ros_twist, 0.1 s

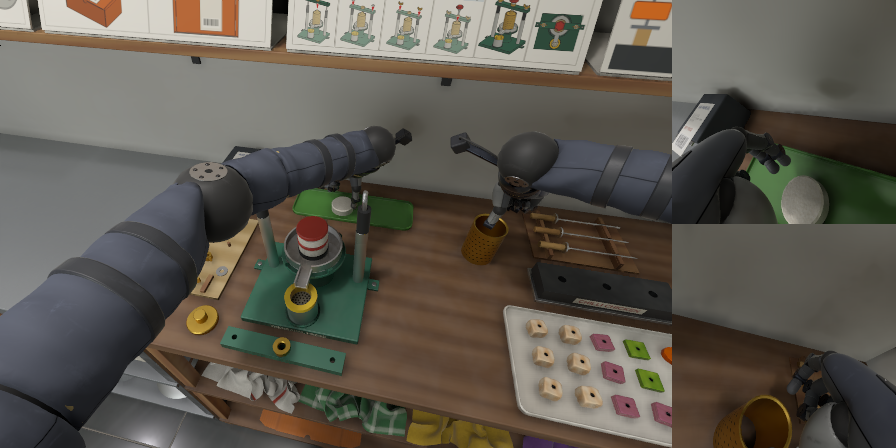R 612 -255 119, 0 0 -100, 81 -58 0, 37, tips 15 11 113, 15 82 114, 6 43 74, -10 40 66, -22 39 59. L 715 59 52, 0 0 -100, -71 -70 0, 65, tips 15 -7 124, 24 -87 125, 6 -87 125, -10 -40 66, -21 -39 59. Base. Camera 130 9 572, 68 8 -73, 11 -99 0

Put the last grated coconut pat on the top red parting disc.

right_twist: {linear: {x: 0.000, y: 0.000, z: 0.000}, angular: {x: 0.00, y: 0.00, z: 0.00}}
right_gripper: {position: 0.037}
right_thumb: {thumb_x: 0.000, thumb_y: 0.000, thumb_z: 0.000}
right_index: {index_x: 0.000, index_y: 0.000, index_z: 0.000}
right_middle: {middle_x: 0.000, middle_y: 0.000, middle_z: 0.000}
right_ring: {ring_x: 0.000, ring_y: 0.000, ring_z: 0.000}
right_little: {little_x: 0.000, little_y: 0.000, little_z: 0.000}
left_twist: {linear: {x: 0.003, y: -0.001, z: -0.025}, angular: {x: 0.00, y: 0.00, z: 0.00}}
left_gripper: {position: 0.066}
left_thumb: {thumb_x: 0.000, thumb_y: 0.000, thumb_z: 0.000}
left_index: {index_x: 0.000, index_y: 0.000, index_z: 0.000}
left_middle: {middle_x: 0.000, middle_y: 0.000, middle_z: 0.000}
left_ring: {ring_x: 0.000, ring_y: 0.000, ring_z: 0.000}
left_little: {little_x: 0.000, little_y: 0.000, little_z: 0.000}
cmd_vel: {linear: {x: 0.000, y: 0.000}, angular: {z: 0.00}}
